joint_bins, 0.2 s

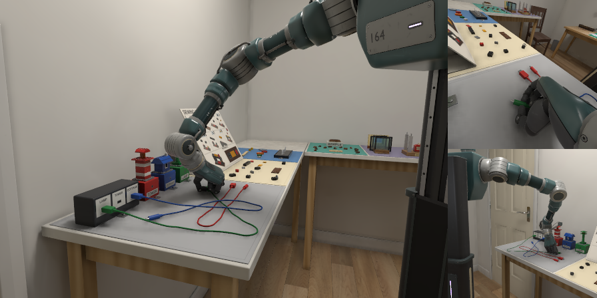R joints 62 58 -113 79 -101 85 37, 324 -465 -4, 1 -42 -91, -100 0 -1, 0, tips 18 35 106, 19 56 107, 7 44 66, -10 40 59, -21 40 53. Torso joints 828. Base. Camera 524 428 281, -27 -95 -15, -96 27 1

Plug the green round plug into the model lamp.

133 134 128 137 125 133 126 0 129 129 127 129 128 128 128 128 127 128 128 128 128 129 127 128 128 128 128
